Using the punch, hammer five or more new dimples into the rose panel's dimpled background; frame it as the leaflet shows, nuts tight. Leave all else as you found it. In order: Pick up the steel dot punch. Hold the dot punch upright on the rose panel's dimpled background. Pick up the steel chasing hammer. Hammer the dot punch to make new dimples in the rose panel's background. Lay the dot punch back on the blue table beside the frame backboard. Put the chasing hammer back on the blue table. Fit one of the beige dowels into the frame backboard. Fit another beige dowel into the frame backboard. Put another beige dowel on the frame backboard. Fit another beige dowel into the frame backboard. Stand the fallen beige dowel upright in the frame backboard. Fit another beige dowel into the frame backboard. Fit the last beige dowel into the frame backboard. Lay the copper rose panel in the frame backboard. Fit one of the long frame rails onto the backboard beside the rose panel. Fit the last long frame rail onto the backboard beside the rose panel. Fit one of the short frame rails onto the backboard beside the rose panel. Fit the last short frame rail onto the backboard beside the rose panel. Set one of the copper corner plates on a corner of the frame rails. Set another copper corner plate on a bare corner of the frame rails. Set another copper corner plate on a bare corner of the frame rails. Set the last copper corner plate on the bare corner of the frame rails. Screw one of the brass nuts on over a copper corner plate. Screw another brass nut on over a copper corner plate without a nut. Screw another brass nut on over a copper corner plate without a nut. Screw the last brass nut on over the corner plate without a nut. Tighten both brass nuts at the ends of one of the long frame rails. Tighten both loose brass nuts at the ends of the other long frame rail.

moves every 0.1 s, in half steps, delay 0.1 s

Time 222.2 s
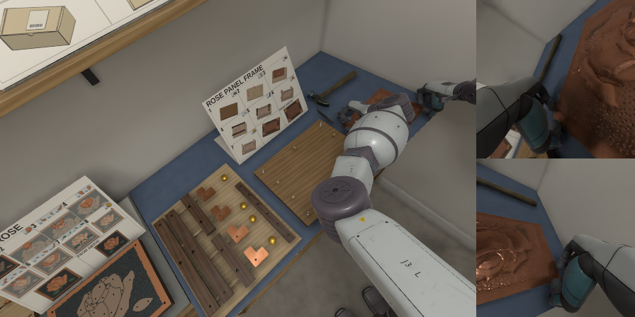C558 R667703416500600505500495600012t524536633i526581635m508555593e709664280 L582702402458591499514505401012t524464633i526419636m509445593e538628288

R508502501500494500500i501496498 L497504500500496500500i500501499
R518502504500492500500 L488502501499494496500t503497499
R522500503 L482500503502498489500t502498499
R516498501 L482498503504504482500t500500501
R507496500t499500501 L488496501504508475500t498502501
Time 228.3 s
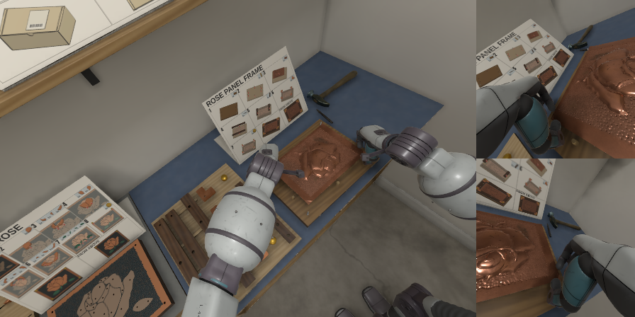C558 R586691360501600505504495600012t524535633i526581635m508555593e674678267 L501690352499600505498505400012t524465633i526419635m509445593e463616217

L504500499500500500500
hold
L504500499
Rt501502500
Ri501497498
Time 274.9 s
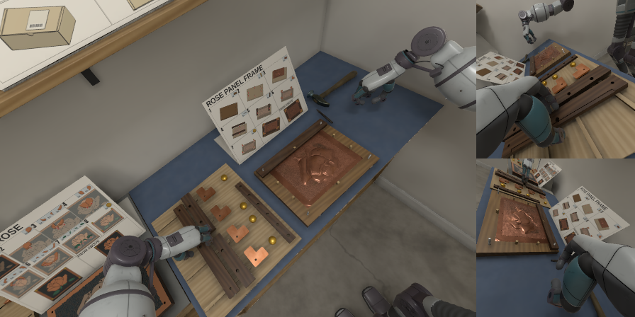C558 R602676408500600500400500503011t524536633i526581635m508554593e687650321 L434690283503600503421504439046t521475653i530409654m506408654e453596176

L486504488
L485504489m500501501
L487504489i500502500
L490504493
Li500503500
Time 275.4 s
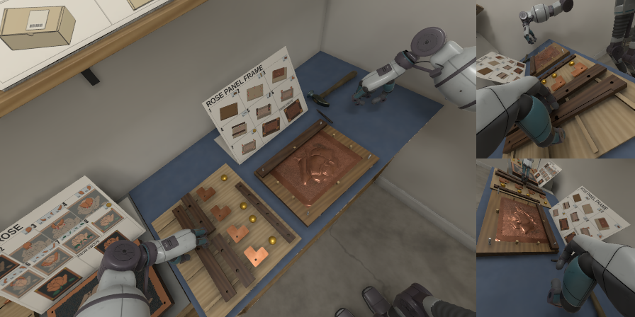C558 R602676408500600500400500503011t524536633i526581635m508554593e687650321 L431690281503600503421504439048t521475653i530407655m506408654e453595176

Li500504500m500502501
hold
L498506497
L492504493i500503500
L487504489
L494500495498502501500i499504499m500501500
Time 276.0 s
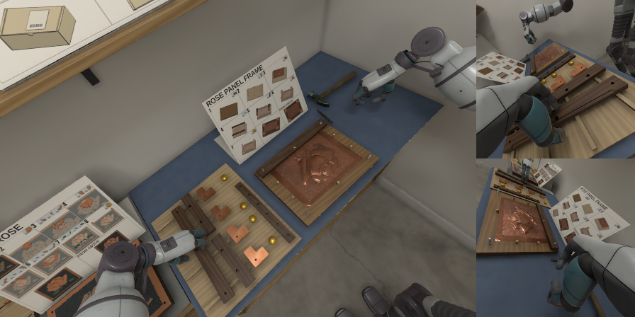C558 R602676408500600500400500503011t524536633i526581635m508554593e687650321 L430689280503600503421504439047t521475653i530408655m506409655e453595175

L502496503
L512494513498504501500
L517494517500504500500i500499500m500499500
L513498511i501498501
L504500502
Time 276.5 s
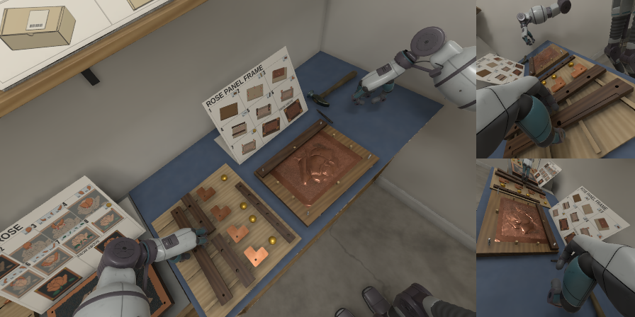C558 R602676408500600500400500503011t524536633i526581635m508554593e687650321 L432689282503600503419504441045t521475653i529410655m506409655e453596177

Li500498500
hold
hold
hold
L500510500498502501500
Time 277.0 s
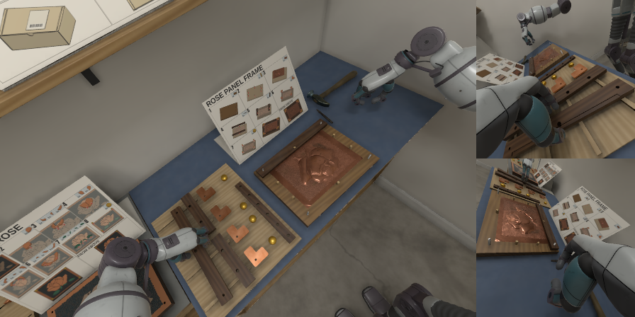C558 R602676408500600500400500503011t524536633i526581635m508554593e687650321 L432689282503600503419504441046t521475653i529408655m506409655e453596176

L502520499
L503526500497502502500
L502524499
L503514500498502501500
hold
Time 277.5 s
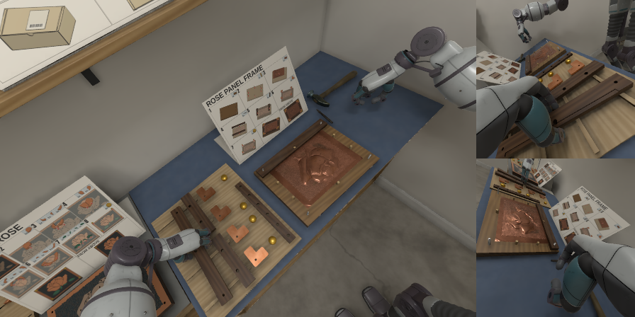C558 R601676408500600500400500503011t524536633i526581635m508554593e687650321 L433694282501600501418501443046t521475653i529408655m506409655e453598178

Lm500500499
Lt500498500i500502500m500503499
Lt500494500i500505500m500505500
hold
Lt500495500i500505500m500504500
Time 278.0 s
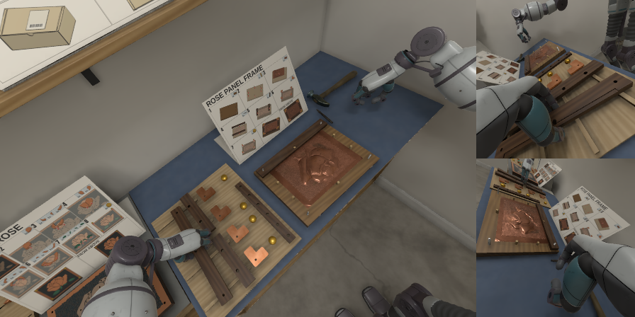C558 R602676408500600500400500503011t524536633i526581635m508554593e687650321 L433694282501600500418501443038t521471653i529412655m506413655e453598179

Lt500501500i500501500m500500499
Lt501493498i500504499m500503499
Lt501486497i500508498m500504499
Lt502480495i500511497m500507498
hold
Li500511497m500507498
hold
Lt501482496
hold
L500498500
L500492500
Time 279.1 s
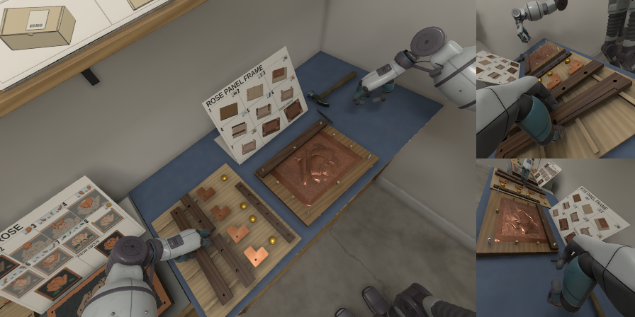C558 R602676408500600500400500503011t524536633i526581635m508554593e687650321 L433694282501600500418501443035t522469653i530414654m506414654e454598179

L500482500
L501472502
L506470505
L519478516500498500500e496486498
L531492525500494500500
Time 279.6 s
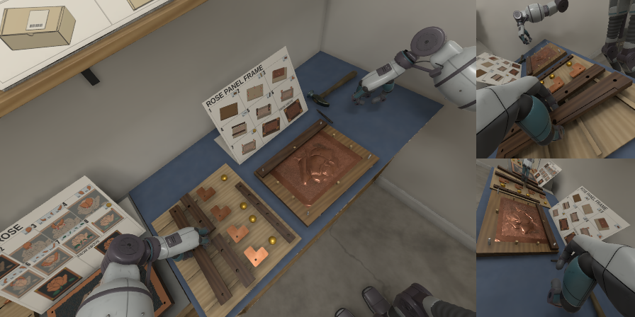C558 R602676408500600500400500503011t524536633i526581635m508554593e687650321 L434688283501600501418501443035t521469653i530414654m506414654e453595177

L537498530500494500500
L538500529502494499500
L533502525
L524506519502496499500
L513504511
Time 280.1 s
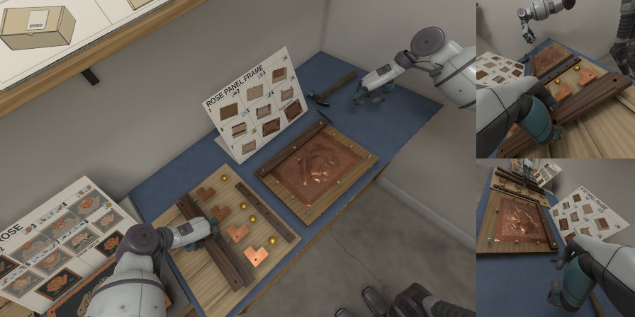C558 R602676408500600500400500503011t524536633i526581635m508554593e687650321 L443688290501600501421502439035t521469653i530414654m506414654e453596179

L505502504
hold
hold
L500502500
L500504500t501486497i500508499m500505499
L500504500t500495499i500503499m500502499
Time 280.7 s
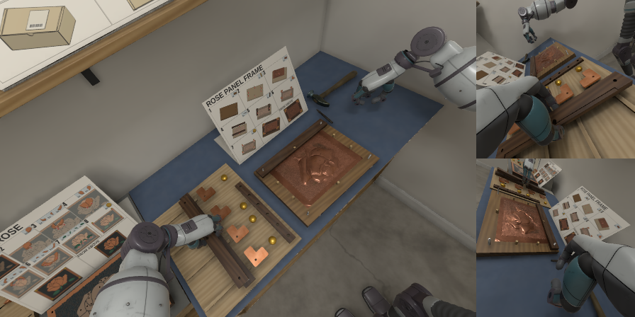C558 R602676408500600500400500503011t524536633i526581635m508554593e687650321 L444689291501600501422502438035t521469653i530414654m506414654e453597179

Lt500501500i500499500m500499500
hold
Li500499500m500499500
Lt500501500i500499500m500499500
Lt500502500i500496500m500497500
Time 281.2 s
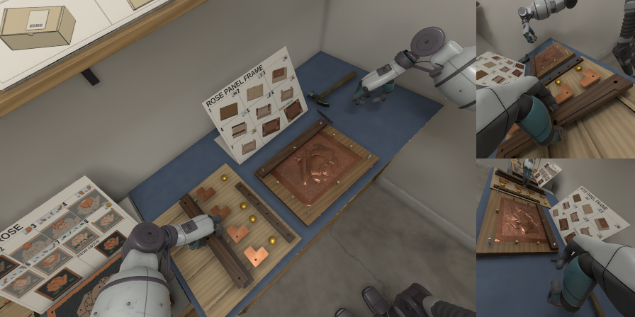C558 R602676408500600500400500503011t524536633i526581635m508554593e687650321 L444689291502600501422502438039t521472653i530413654m506412654e453597179

Lt500508500i500491500m500494500
Lt500509500i500488500m500493500
Lt500506500i500489500
Li500497501
Li500503501
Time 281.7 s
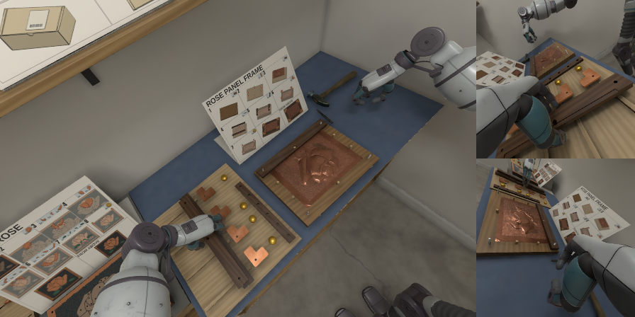C558 R602676408500600500400500503011t524536633i526581635m508554593e687650321 L444690291502600501422502438057t521480653i530400654m506405654e453597179

hold
L499500498505500494500
L496500498511500487500
L493504498514500482500
L494502499518500477500
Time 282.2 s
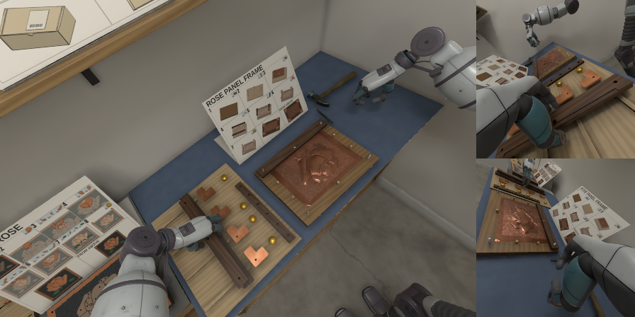C558 R602676408500600500400500503011t524536633i526581635m508554593e687650321 L444690291510599508422513439055t521480653i530404655m506405654e454599178

L493504498519498476500e507522500
L490504497519498476500
L492504496519500476500
L495508496519500476500
L493508498517500480500
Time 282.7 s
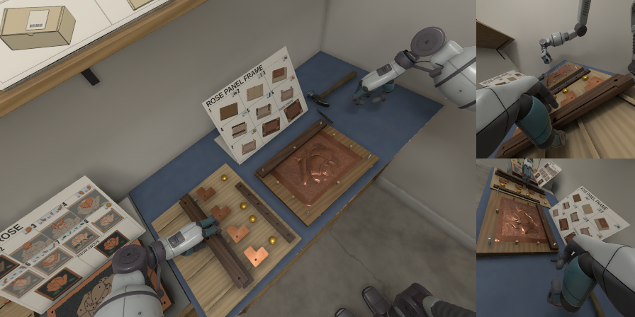C558 R602676408500600500400500503011t524536633i526581635m508554593e687650321 L443690291532591526429541443055t521480653i530404655m506405654e457607180

L494506499513500483500
L497502500506500491500
L500502500
hold
hold
L506502505
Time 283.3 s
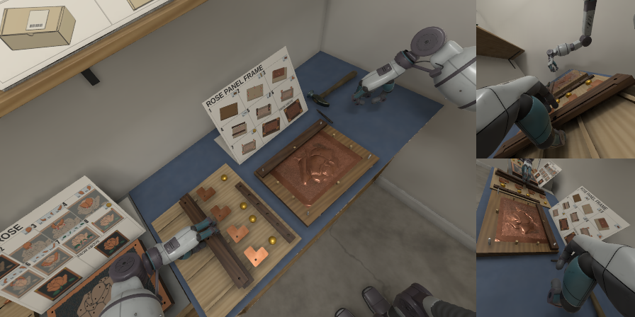C558 R602676408500600500400500503011t524536633i526581635m508554593e687650321 L442691291538587531432549446055t521480653i530404655m506405654e458611182

L511500509
L514500509
L511500509
L508496507t501501500
L502490503i500502500m500502500
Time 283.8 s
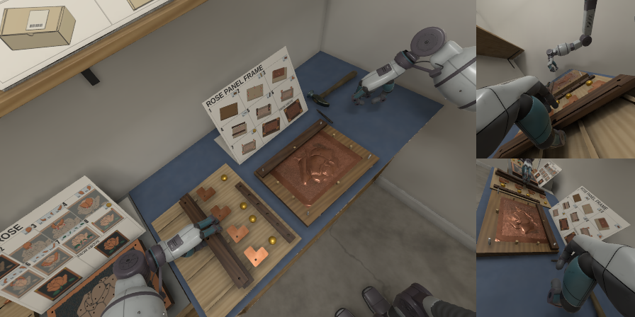C558 R602676408500600500400500503011t524536633i526581635m508554593e687650321 L445690293538587531432549446055t521480653i530404655m506405654e458611182

L499488498t500496500i500503500m500501500e495488496
L499488498t500491499i500506499m500502499
L500488500t501485498i500509498m500503499
L500490500t501487498m500504499
L500490500t500497500i500501500m500501500
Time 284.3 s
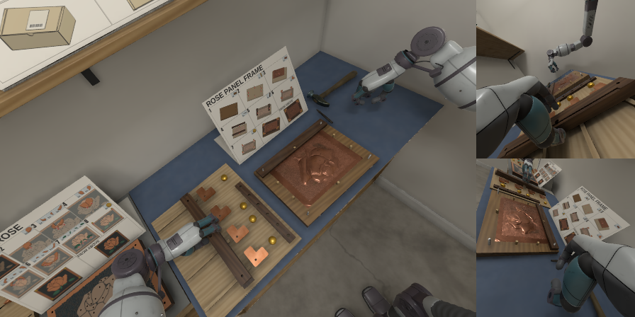C558 R602676408500600500400500503011t524536633i526581635m508554593e687650321 L445688293538587531432549446040t522471652i530412654m506408654e457609180

L501492502t499501501i500500501m500503501
L501494502t499501501i500501501
Lt499505501i500498501m500501501
hold
hold
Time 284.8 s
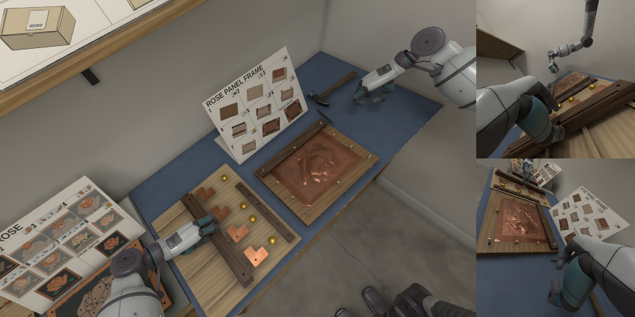C558 R602676408500600500400500503011t524536633i526581635m508554593e687650321 L445686293538587531432549446039t521471653i529413655m506410655e457608180

Lt500503500i500497500m500498500
Lt500506500i500494500m500495500
Lt500508500i500492500m500493500
hold
hold
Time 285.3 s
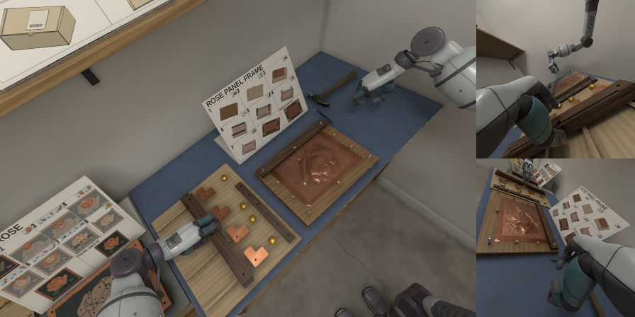C558 R602676408500600500400500503011t524536633i526581635m508554593e687650321 L445686293538587531432549446056t521480653i530404655m506404655e457608180

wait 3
L500498500
L500496500
L501502502495500506500
L508516504483500520500
L511526505479500525500
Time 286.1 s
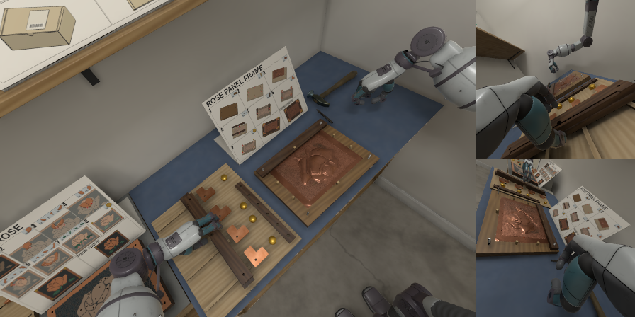C558 R602676408500600500400500503011t524536633i526581635m508554593e687650321 L445687293535589528430545444058t521481653i530403655m506403655e456606179

L508526504484500522500
L500520497491500514500
L491508491
L485500489
L485500489
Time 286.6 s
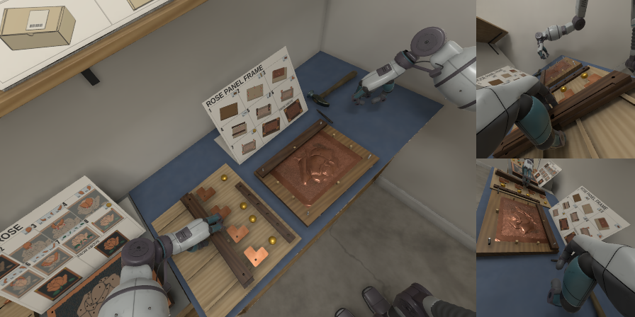C558 R602676408500600500400500503011t524536633i526581635m508554593e687650321 L445692292522596518425529440059t521481653i530403655m506402655e456604179

L486500488
L486500488e497492500
L489498491500500497500
L496494498505500494500
L500496500511500487500
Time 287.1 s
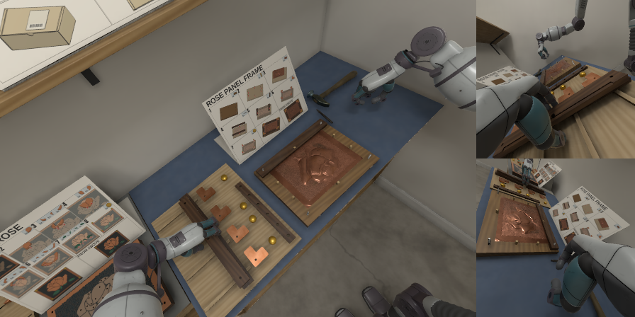C558 R602676408500600500400500503011t524536633i526581635m508554593e687650321 L441691290524595519426530440059t521481653i530402655m506402655e456604179

L497496500514500482500
L493498498516500478500t501497500i500501500
L492502496518500477500t501493500i500503500m500502500
L492502496518500477500t500497500i500502500e519544519
L492502496518500477500t500498500i500504500m500505500e523552521
